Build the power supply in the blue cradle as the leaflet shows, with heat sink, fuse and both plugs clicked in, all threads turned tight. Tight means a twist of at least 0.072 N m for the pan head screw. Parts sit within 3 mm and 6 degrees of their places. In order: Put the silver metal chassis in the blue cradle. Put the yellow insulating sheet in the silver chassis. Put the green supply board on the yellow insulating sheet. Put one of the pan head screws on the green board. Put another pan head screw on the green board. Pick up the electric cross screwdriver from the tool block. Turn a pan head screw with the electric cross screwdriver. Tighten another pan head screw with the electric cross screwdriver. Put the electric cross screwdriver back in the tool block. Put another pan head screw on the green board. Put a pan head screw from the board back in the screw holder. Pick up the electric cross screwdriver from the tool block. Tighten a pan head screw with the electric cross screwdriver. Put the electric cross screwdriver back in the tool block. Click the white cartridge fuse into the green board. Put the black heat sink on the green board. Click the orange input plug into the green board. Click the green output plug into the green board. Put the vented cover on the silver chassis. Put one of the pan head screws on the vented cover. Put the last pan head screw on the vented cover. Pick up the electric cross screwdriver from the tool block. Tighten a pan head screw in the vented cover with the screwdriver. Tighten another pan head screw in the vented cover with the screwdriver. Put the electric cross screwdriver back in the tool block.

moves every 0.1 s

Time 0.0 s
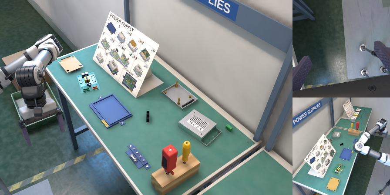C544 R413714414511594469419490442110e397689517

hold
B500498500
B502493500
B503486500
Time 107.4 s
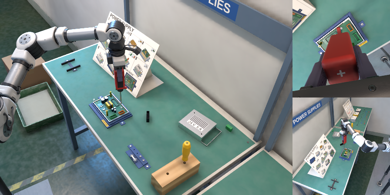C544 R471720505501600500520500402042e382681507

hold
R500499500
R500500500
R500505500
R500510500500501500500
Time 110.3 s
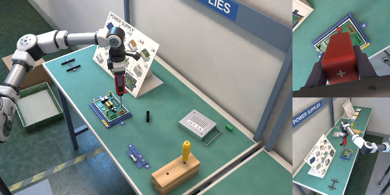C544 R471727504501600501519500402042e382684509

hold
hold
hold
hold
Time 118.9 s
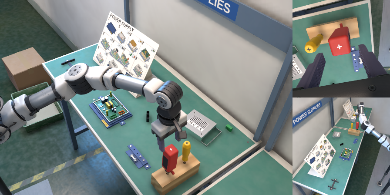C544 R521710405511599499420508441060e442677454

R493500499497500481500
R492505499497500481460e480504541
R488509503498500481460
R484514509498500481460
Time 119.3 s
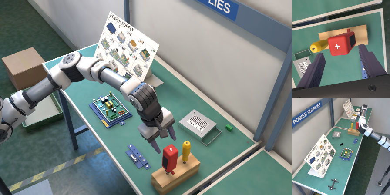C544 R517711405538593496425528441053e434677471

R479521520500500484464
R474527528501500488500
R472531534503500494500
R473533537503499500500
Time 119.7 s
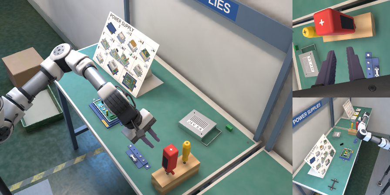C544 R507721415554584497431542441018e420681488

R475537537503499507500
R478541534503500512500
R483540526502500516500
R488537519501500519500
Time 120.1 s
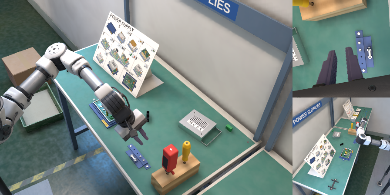C544 R498737429542591501426534442017e413686496

R492533513500500520500
R494532509500501520500
R496535507500501520500
R496538507499500519500
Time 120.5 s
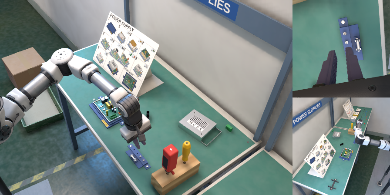C544 R496751433515599500419512443017e419692493

R497537505500500514500
R498532503500500508500
R499519501
R500507501500500501500
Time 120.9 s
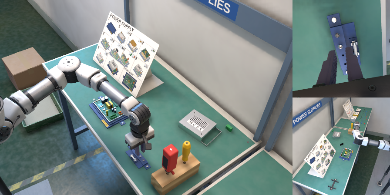C544 R495764435500600500418500443017e423699491

hold
hold
R501509500
R501518500
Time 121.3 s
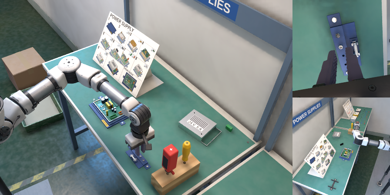C544 R495765435500600500418500443017e424699491

R501520499
R500515499
R500508500
hold
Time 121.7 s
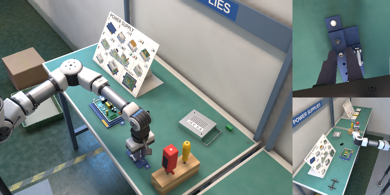C544 R495772435500600500418500443017e424702491

R500500500
R500500500500500500483
hold
hold
hold
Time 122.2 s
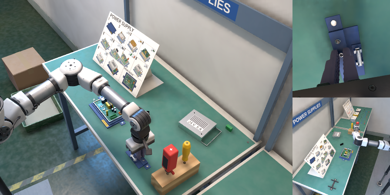C544 R495772435500600500418500443008e424702491

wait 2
R500499500
R500494500
R500489500
R500487500
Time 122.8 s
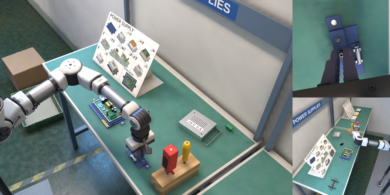C544 R495770435500600500418500443008e424701491

R500488500
R500492500
hold
hold
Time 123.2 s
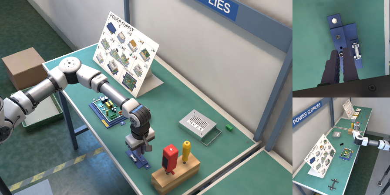C544 R495766435500600500418500443008e424699491

hold
R495488504500499500500
R489477511500498500500
R479476523500496500500e474489519
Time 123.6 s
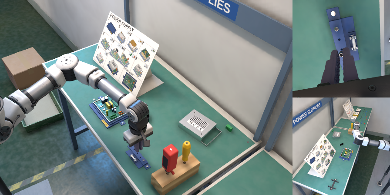C544 R492760438501600500419501441008e421697492

R469484533500494500500e462494527
R464492540500492500500
R463497541500491501500
R463500541500491501500
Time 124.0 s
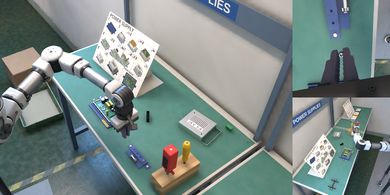C544 R478757454501600500426500432008e404695503

R464500542500491501500
R465499544500491501500
R467499544500490501500
R468499545500490500500
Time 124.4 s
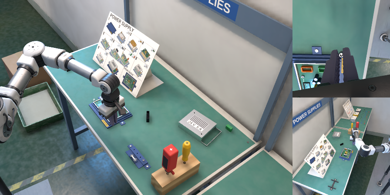C544 R463757472500600500436500423008e384694510

R469500546500490500500
R470500547500491500500
R472500547500491501500
R474499548500491500500
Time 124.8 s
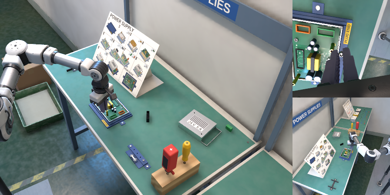C544 R451757491500600500447500415008e365694513

R475500549501492500500
R475505549501493500500
R477511546500493500500
R484519533500495500500
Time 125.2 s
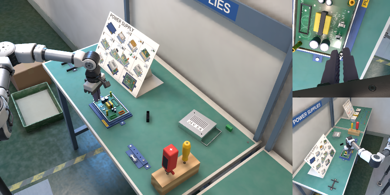C544 R441760511501600500456500410008e351696512

R491523519501497500500
R497516508
R499506503
R500500500500500500500
hold
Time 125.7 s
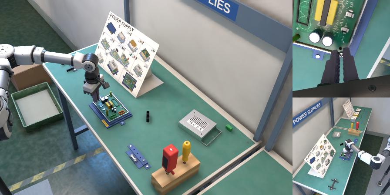C544 R440765514501600501458501409008e349699512

hold
R501502500
R502503500
R502505500
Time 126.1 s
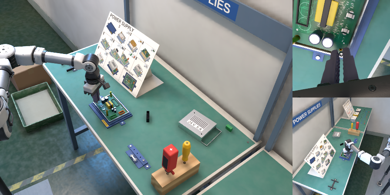C544 R440766514501600500458501409008e349699512

R502505500
R501505500
R500505500
R500505500
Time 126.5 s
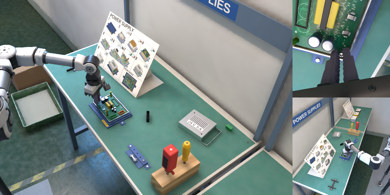C544 R441768514501600500458501409008e350700513

R500505500
R500500500
hold
hold
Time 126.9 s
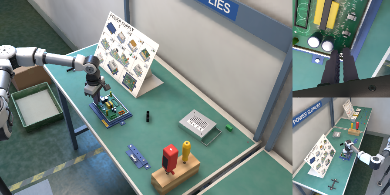C544 R441768514501600500458501409008e350700513

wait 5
R499501500
R500501501
R501502501
R502501500
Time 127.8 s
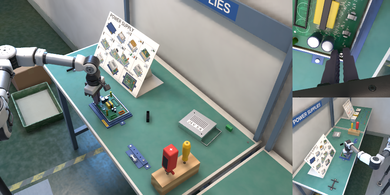C544 R441769514500600500458500409008e350700513

R501501498
R500501498
R499501499
R499502500
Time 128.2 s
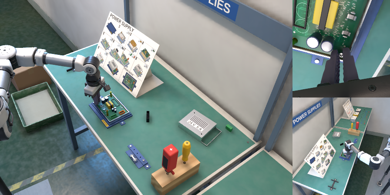C544 R441769514501600501458501409008e350700513

R500502501
hold
R501502500
hold
R501501499
R500501499
R500502500
hold
R500501500
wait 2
R500500500500500500510
R500500500500500500509
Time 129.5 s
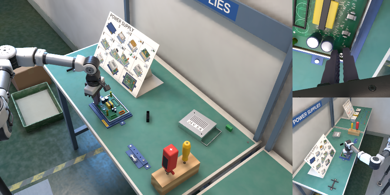C544 R441769514501600501458501409008e350700513

hold
hold
hold
hold
R500496500
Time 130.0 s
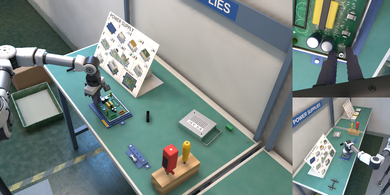C544 R441769514501600501458501409017e350700513

R500485500
R499473501500498500500
R495465501500493501500
R492463501500487502500
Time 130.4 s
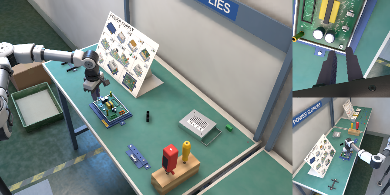C544 R440760514500600501461501408017e349695512

R490466500501483502500
R489471500501481502500
R489477501500481502500
R490482502500481503500
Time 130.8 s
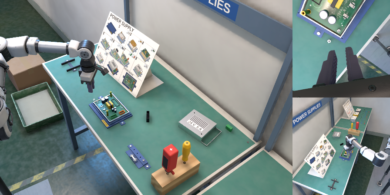C544 R435747514498600501486501401017e346687509

R492488503500481503500
R493491503500481502497
R494495503499480502500
R495498504499480502500
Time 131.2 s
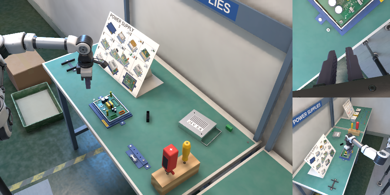C544 R432743515494600499514500401017e345683508

R497502505500481502500
R499506506500481502500
R500510507499481502500
R502516508499481502500
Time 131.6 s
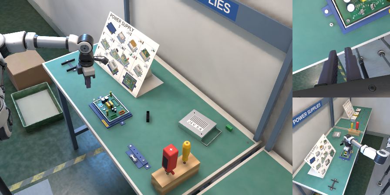C544 R432745518492600496541500409014e347682508

R504522509499481502500
R505529511499481502500
R507536513499481502500
R508538513499482501500
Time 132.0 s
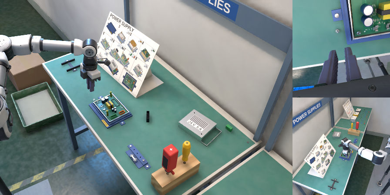C544 R434756522490599492564500423014e351687510

R507536510499486501500
R504527507500491500500
R502514504
R501504501
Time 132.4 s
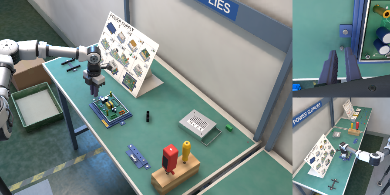C544 R436768525491599490575500433014e354693512

R500500500500500500500
hold
R500503500
R500510499500499500500
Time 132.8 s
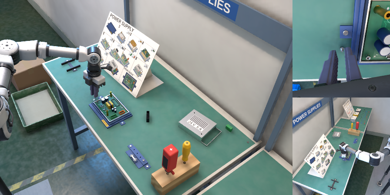C544 R436769525491599490575500433014e354693512

R500515499
R500514499
R500510499
hold
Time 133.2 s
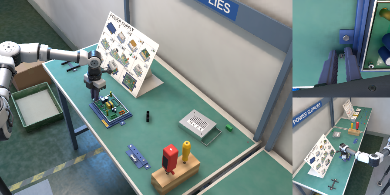C544 R436774525491599490575500434014e354696513

hold
R500500500500500500486
hold
hold
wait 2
